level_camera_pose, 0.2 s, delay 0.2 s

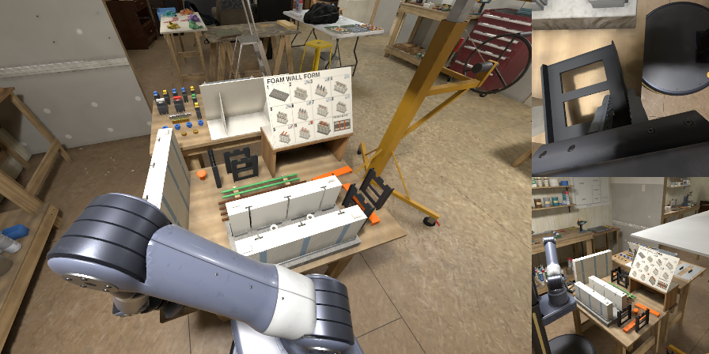R -237 753 192, 34 90 27, 61 1 -79, 25. Base. Head -20 47. Camera 821, 0 73 68, 100 0 0
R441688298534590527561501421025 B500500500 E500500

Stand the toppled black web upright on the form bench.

R442678298512599512571500429000
